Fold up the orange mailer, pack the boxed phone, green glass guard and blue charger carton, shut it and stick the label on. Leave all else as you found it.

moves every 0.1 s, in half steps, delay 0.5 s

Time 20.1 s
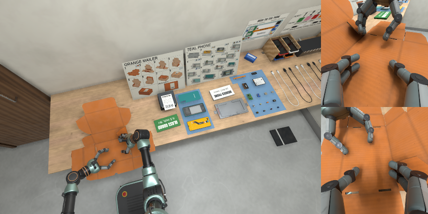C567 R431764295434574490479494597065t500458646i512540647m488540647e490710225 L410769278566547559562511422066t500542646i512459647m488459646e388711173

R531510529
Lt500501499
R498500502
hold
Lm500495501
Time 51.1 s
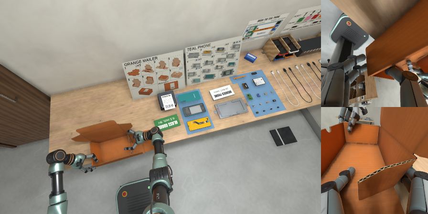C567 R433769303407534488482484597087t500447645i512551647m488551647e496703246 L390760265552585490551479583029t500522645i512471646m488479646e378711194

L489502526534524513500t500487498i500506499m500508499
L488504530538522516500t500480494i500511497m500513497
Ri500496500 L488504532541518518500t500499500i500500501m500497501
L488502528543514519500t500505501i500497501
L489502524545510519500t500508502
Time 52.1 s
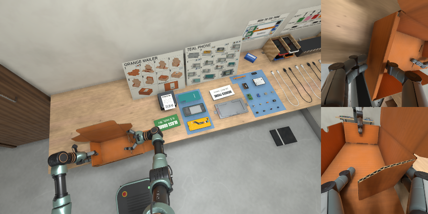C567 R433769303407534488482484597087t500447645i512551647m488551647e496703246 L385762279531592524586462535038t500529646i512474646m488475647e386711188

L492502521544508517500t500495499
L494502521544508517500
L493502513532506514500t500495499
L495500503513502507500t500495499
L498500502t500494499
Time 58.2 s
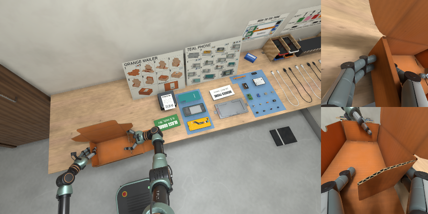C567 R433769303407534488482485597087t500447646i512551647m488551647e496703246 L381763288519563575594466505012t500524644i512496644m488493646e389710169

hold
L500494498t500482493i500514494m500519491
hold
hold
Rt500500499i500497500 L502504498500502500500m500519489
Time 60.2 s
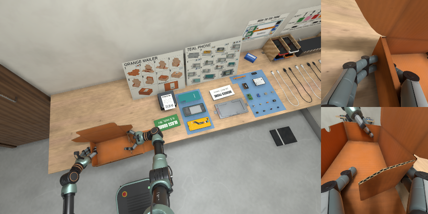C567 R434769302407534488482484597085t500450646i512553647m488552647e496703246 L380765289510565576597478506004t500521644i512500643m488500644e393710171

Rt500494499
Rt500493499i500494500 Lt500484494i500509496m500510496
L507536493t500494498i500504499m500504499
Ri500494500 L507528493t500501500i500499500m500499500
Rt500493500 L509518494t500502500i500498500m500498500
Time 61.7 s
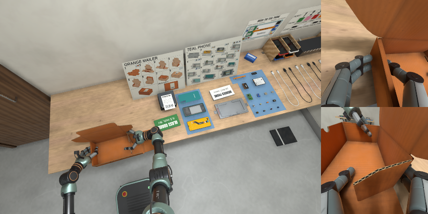C567 R433769303407534488482484597087t500446646i512549646m488552647e496703246 L381763289511567573597478505035t500532645i512479645m488479646e395710170

Ri500500499 L514450491511532504500
L518472493513546517500
Rt500496499i500500499 L521488496511554525500
L523494498511556529500
L522494500511556529500
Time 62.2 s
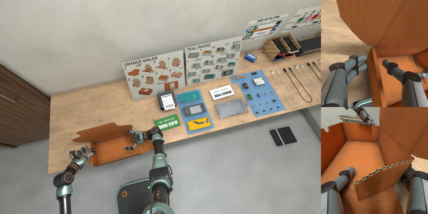C567 R433769303407534488482484597087t500447646i512550647m488552647e496703246 L382750287517564575596472502033t500526645i512475647m488475647e393709167

L520492500511556525500
Rt500496500i500500501 L521494498510554520500
L521494498511556518500
L523494498511556516500
R502506498 L522492500511556516500
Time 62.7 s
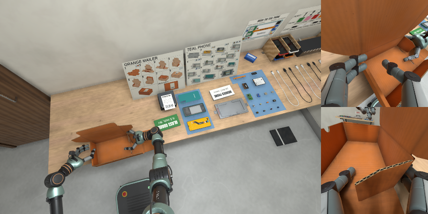C567 R433769303407534488482484597087t500447645i512551646m488552647e496703246 L388744286538562569590493457033t500525645i512476647m488475647e385711169

R504498501 L522494500511556518500
R505488505t500496501 L528498502513556519500
R509480508506498499500 L532506502511552514500
R526476511t500501500 L539530510508540510500
R548480514502500500500t500504500 L545558521505522503500
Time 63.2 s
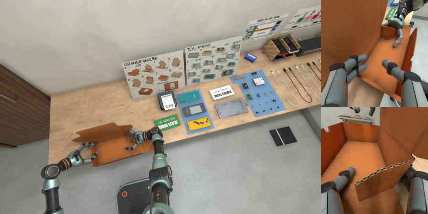C567 R433769303407534488482484597087t500447645i512551647m488552647e496704245 L395742285558565550555515418033t500525645i512476647m488475647e379712180

R562484514 L548574526502508498500
R567486513 L544574525501502496500
R576482509 L527562516500500500500
R581482504 L509544504501498504500
R584480496 L500534498501498506500
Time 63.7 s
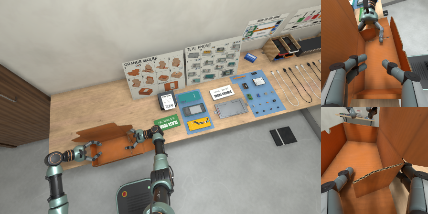C567 R436766305407536489481481596090t500443646i512551647m488552647e498704244 L402745286566569529513528405033t500525645i512476647m488475647e383711192

R583478492 L501532496499500506500
R555486492 L500526498
L498522500
L496518499
L496522497
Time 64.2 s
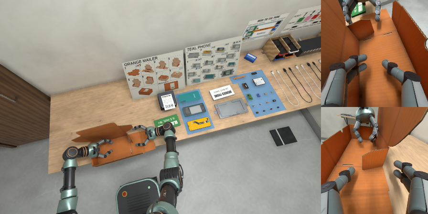C567 R458761309407536489481481596087t500447646i512551647m488552647e513702244 L412764292567569527510529405033t500525645i512476647m488475647e388710198

L496522499t500502501
L496522501
Lt500505502
Lt500505503
Lt500506503
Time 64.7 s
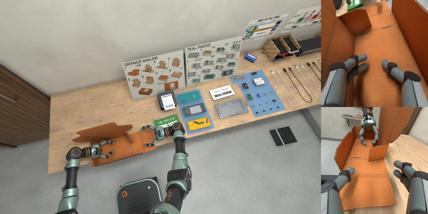C567 R468759307407536489481481596087t500447646i512551647m488552647e517701244 L412768291567570527509528404031t500524644i512476647m488475647e387709200

Lt500506503
R503502495501502494500t500507500i500494500m500493500 Lt500507503
R508502479507506485500t500511500i500489500m500488500
R511500467512508480500t500510500i500489500m500488500 Lt500507503
R512498460513508478500t500507500i500489500m500488500 L496522499t500507503
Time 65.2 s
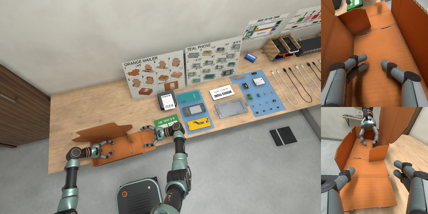C567 R468759307407536489481481596087t500447646i512551647m488552647e517701244 L412769291567569526509527404030t500523644i512476647m488475647e387709201

R513498454515510474500t500505500i500488500m500488500 Lt500508503
R517498444518514469500t500505500i500488500m500489500 Lt500508504
R516498438519514465500t500511500i500494500m500495500 Lt500508504
R517498434521514463500t500501500m500499500 Lt500508503
R514500429522516462500t500507499i500494499m500494499 Lt500509503
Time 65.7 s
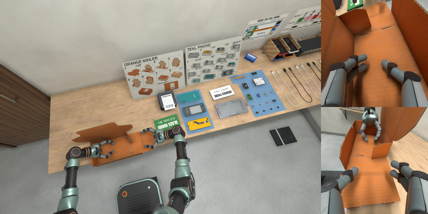C567 R470759302412547496483477596066t500457646i512541647m488540647e525704228 L412768291567569526509527404031t500524645i512476647m488475647e387709201

R508502426522516460500t500504500i500498500m500498500
R490504437519512467500t500507499i500495499m500496499 Lt500510503
R465512450514508478500t500514496i500490497m500490497
R444520464506504489500t500501500i500501500m500501500 Lt500510502
R433522477501502496500
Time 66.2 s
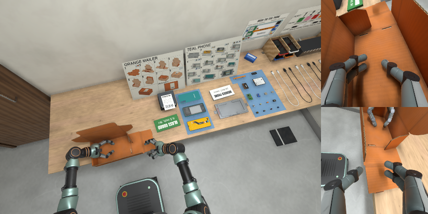C567 R476760285432572517486465593048t500465646i512530647m488530647e539698199 L412768291567569526509527404031t500524646i512476647m488475647e387709201

R439518500492498498500 Lt500511502
R457506532482494500500
R470496551473492503500
R471494551469492504500
R465492544466490506500
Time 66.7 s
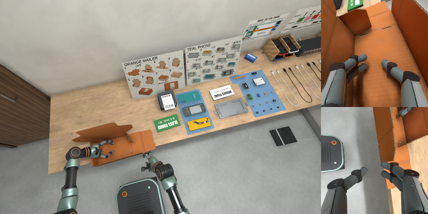C567 R468763270451581532485456589031t500475644i512523646m488524645e519701177 L412768291567569526509527404032t500524646i512476647m488475647e387709201

R455492534468490508500i500502500 Lt500511503
R445492520473492511500i500503500
R438496504482494519500i500505500
R443500489489496522500i500504501
R454502473492498521500i500503501 Lt500510503
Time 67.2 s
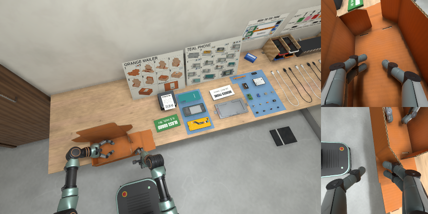C567 R457764278448585512481475595039t500471645i512526647m488528646e508710197 L412768292567569526509527404033t500525645i512476647m488475647e387709201

R466504465493498515500
R476504465496500509500i500499500
R487502475499500506500
hold
R498492502i500497499 Lt500509502
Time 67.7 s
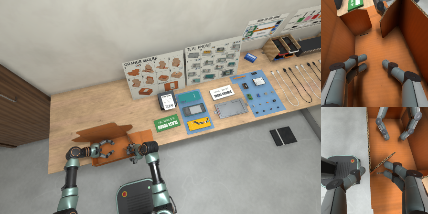C567 R443762279436576494477489597040t500471645i512530647m488528646e499712205 L412768292567569526509527404033t500526645i512476647m488475647e387709201

R498474508
R504458509i500496499
R515450507
R528446503i500497500 Lt500509503
R538442501i500499500m500499500
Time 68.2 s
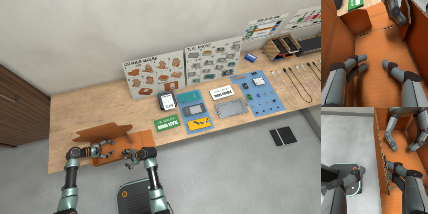C567 R438762272431572492478490597041t500471645i512531647m488528646e497711200 L412768292567569526509527404033t500525645i512476647m488475647e387709201

R531454500i500501500
R514478501 Lt500509503
Lt500509503
hold
hold
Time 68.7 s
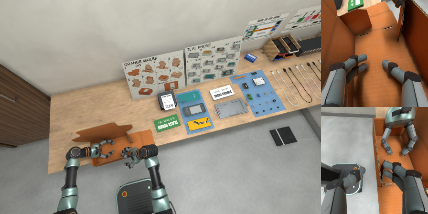C567 R443750273431572492478489597039t500471645i512527646m488529647e505711201 L412768292567569526509527404033t500525645i512476647m488475647e387709201

hold
R499500504
R501500506 Lt500508503
hold
hold
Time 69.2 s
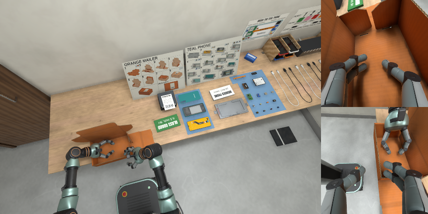C567 R446745272431572492478490597040t500471645i512528646m488528647e508710202 L412768292567569526509527404032t500525645i512476647m488475647e387709201

hold
R537514507520508494500 Lt500509502
R575528513541516490500
R587530511549520489500
R588530509551520488500
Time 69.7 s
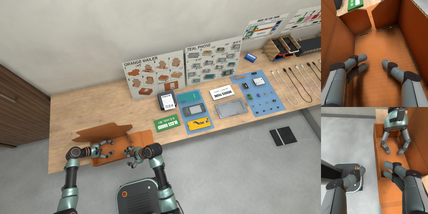C567 R446745273431572492478490597040t500471645i512528646m488528647e509710202 L412768291567569526509527404032t500525645i512476647m488475647e387709201

R586532509552520486500
R582534510549520487500
R582538510549520487500
R573544512545518489500
R550558516532514492500
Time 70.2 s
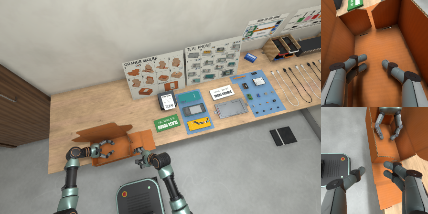C567 R464751275438574526488459590040t500471645i512528646m488528647e530701188 L412768291567569526509527404032t500525645i512476647m488475647e387709201

R520568524517508495500
R499562536 Lt500509503
R489544545500502498500
R486526548
R486510552
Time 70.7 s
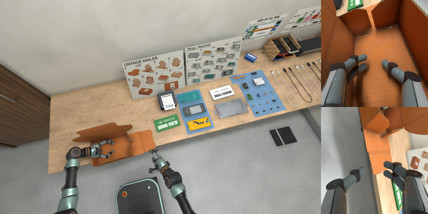C567 R484762279452562562495427568040t500471645i512528646m488528647e538691176 L412768291567569526509527404032t500525645i512476647m488475647e387709201

R488494540
R493484527
R495472515
R496464507500500502500
R500470508492506511500
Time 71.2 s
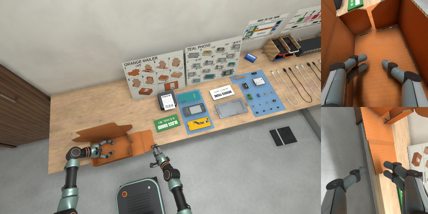C567 R483772290454560565495425566040t500471645i512528646m488528647e527701185 L412768291567569526509527404032t500525645i512476647m488475647e387709201

R502478513486510522500t500501500
R501480516482510527500
R499478514482512527500
R496470511482512527500
R494464509480512527500
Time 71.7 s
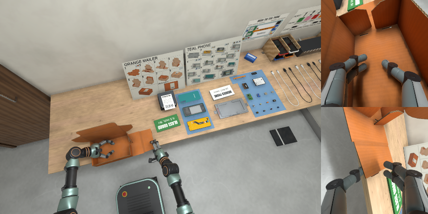C567 R482765294453560564499427568040t500470645i512528646m488528647e530700186 L412768291567569526509527404032t500524645i512476647m488475647e387709201

R490464508480512527500t500502500
R486466507480512527500 Lt500509504
R480466506478512526500
R478466506479512524500
R476470506479512524500
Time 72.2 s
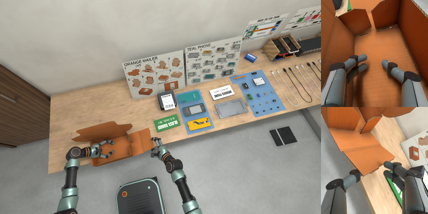C567 R482758296445558560525442578040t500470646i512528646m488528647e538697191 L412768291567569526509527404032t500524645i512476647m488475647e387709201

R473474505477512524500 Lt500510502
R471478504477512522500
R469480502475514522500
R465486499473512521500
R464494499474510519500t500499500
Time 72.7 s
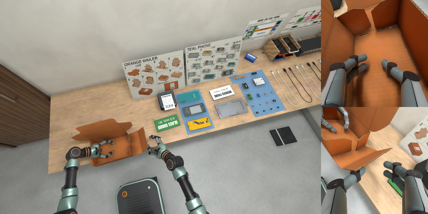C567 R477748297438554556545467583039t500472646i512528646m488528647e541695194 L412768291567569526509527404032t500524646i512476647m488475647e387709201

R464504499474510519500t500498500
R462510499473510521500
R460514496471510521500t500497500
R460514494472510519500
R460514494474510519500t500497500
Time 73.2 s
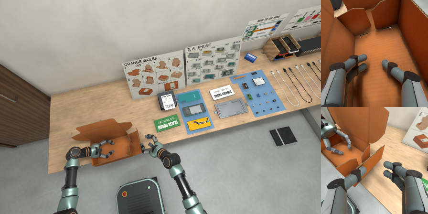C567 R469744296433554551559497581037t500473645i512528646m488528647e537699195 L412768292567569526509527404032t500525645i512476647m488475647e387709201

R460514496474508517500t500497501 Lt500509502
R457512500479502514500t500497501
R455510501482498511500t500499501
R454510505487498504500t500501500
R457512510491502496500m500499500
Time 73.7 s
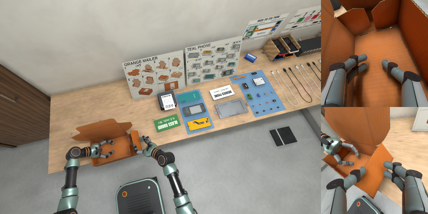C567 R458747294427552544564529571038t500472645i512528646m488528647e525704195 L412768292567569526509527404032t500525645i512476647m488475647e387709201

R463516513494510489500
R468518516497516483500m500499500 Lt500509503
R471522521502518482500
R477524524503518482500
R482526527503516484500
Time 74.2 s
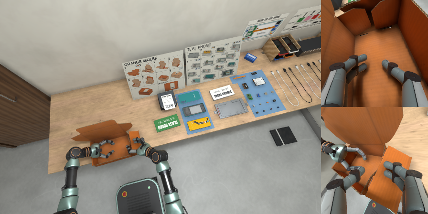C567 R447750295424553538563543565040t500470646i512528646m488528646e512709197 L412768292567569526509527404032t500525645i512476647m488475647e387709201

R488526530503512486500m500500501
R490528531502510490500
R492526529502508492500m500501501
R494516519
R498506510
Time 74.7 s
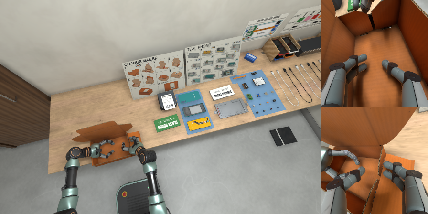C567 R441756300440563549578532554039t500471646i512528646m488527646e494710195 L412768292567569526509527404032t500525645i512476647m488475647e387709201

Rm500502501
Rm500503501
R500498502
R500480500
R500458498m500503500
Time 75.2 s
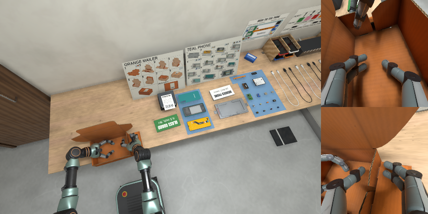C567 R440760305446566553582527550039t500471646i512528646m488526647e489711198 L412768292567569526509527404032t500525645i512476647m488475647e387709201

R503448496500500498500
R505448493503498496500
R518452479513488488500
R535456466520478480500m500499499
R545462460523474474500m500498499 Lt500509503
R547468458526472471500
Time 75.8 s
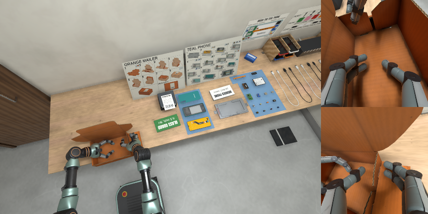C567 R440754305447566553582526550041t500471646i512528646m488530647e488710196 L412768292567569526509527404032t500525645i512476647m488475647e387709201

R547480458526472471500m500499500
R546492462526474472500
R550504465528472471500
R552512465528472471500
R552516465526472471500
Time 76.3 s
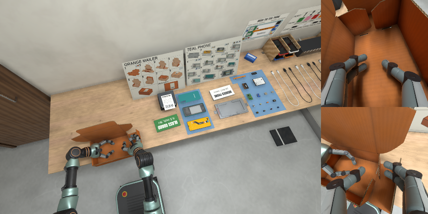C567 R449741296449566555575503566040t500471646i512528646m488529646e495708185 L412768292567569526509527404032t500525645i512476647m488475647e387709201

R549518467526474472500
R547524467526472471500
R545528470526472471500 Lt500510503
R541538478526474472500
R536550485526474472500
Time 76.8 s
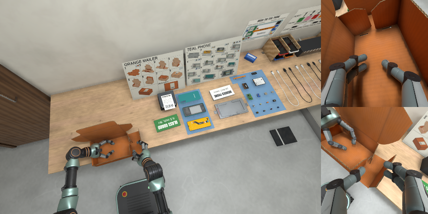C567 R462741285452565559552466579040t500471646i512528646m488528646e516700174 L412768291567569526509527404032t500524645i512476647m488475647e387709201

R533560490526472471500
R528560493524474472500
R517538497516484483500
R504512503505496493500
hold
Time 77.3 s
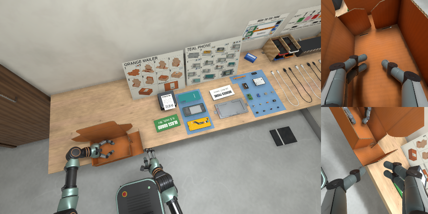C567 R474748276454563563521439576040t500471646i512528646m488528646e532691170 L412768291567569526509527404032t500524645i512476647m488475647e387709201

R497500504
hold
hold
hold
R498500502
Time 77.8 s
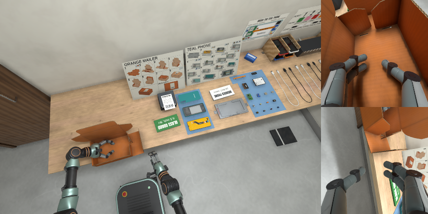C567 R481759274454560565495425566040t500471646i512528646m488528646e533690170 L412768291567569526509527404032t500524645i512476647m488475647e387709201

hold
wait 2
R469472510486496497500t500509500i500492500m500492500
R444442517475494493500t500512500i500489500m500488500
R440434525470496488500t500512500i500489500m500488500 Lt500511503
R439440531470496488500t500505500i500489500m500489500
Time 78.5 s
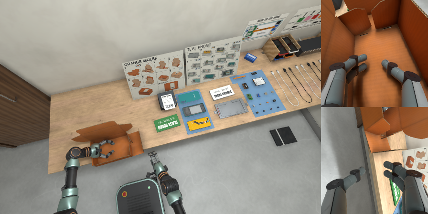C567 R480759274454560565495425566040t500471646i512528646m488528646e533690169 L412768291567569526509527404032t500524645i512476647m488475647e387709201

R438452545469496490500t500505500i500496500m500495500
R438474567471496490500t500505500i500496500m500496500
R441494584473496491500t500505498i500498499m500497499
R441504590475496493500t500502500i500498500m500498500
R448512586479496494500t500505498i500497499m500496499
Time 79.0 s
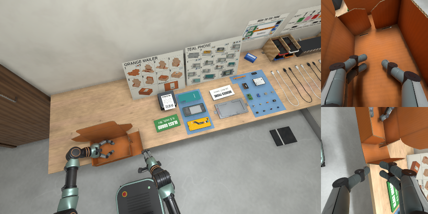C567 R468746278457575550488440579015t500483646i512516646m488516647e521699175 L412768292567569526509528404032t500525645i512476647m488475647e387709201

R456524577483496495500t500500501i500499501m500500501
R468536559489498496500
R485546534m500501500 Lt500510503
R494552519
R497552514499500504500t500499500
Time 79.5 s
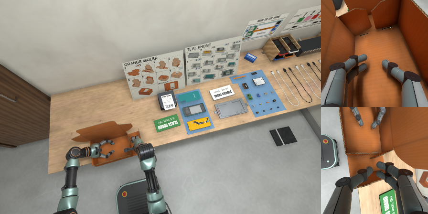C567 R453744298462588529481462591005t500489645i512512646m488511646e492712206 L412768292567569526509527404032t500525645i512476647m488475647e387709201

R491544506498498512500
R480526496497496524500 Lt500510503
R472512488498496532500
R466506485502496533500 Lt500509503
R462504486502498529500
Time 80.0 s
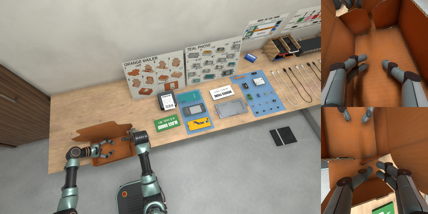C567 R448756308462589524480467592006t500488646i512512647m488511646e489711217 L412768292567569526509527404032t500525645i512476647m488475647e387709201

R459502492504498523500
R458502498505500517500
R463502503506502511500
R469502504507502507500
R473502505505500505500i500501500
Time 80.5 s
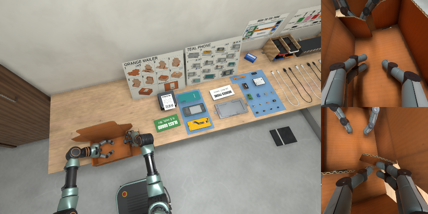C567 R440760305440577522486463592006t500487646i512511647m488511646e494712215 L412768292567569526509527404032t500525645i512476647m488475647e387709201

R480502506504500503500
Rm500502501 Lt500510502
hold
hold
R504496501498500500500m500503501
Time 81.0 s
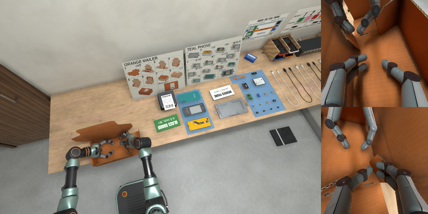C567 R431760304432569526491457590006t500487646i512511647m488510646e490712213 L412768292567569526509527404032t500525645i512476647m488475647e387709201

R519486496495498497500
R530472492493498495500m500504501 Lt500509503
R533460490495498495500m500503501
R531454488497498495500m500500501
R532450484497500495500m500499500
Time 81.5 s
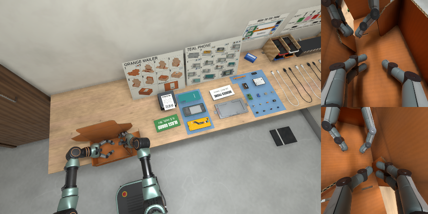C567 R430760305432568527491456589006t500487646i512512647m488510646e489712213 L412768292567569526509527404032t500525645i512476647m488475647e387709201

R539452477496500497500
R551460461m500499499
R561470449498500500500
R568476444
R554484454
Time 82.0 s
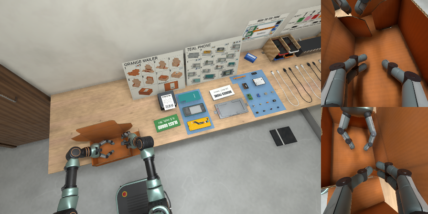C567 R438750301434572523489460591007t500487646i512511647m488513647e494712212 L412768292567569526509527404032t500525645i512476647m488475647e387709201

R525492476
hold
hold
R497502504
R511508496500506500500t500492500i500508500m500508500
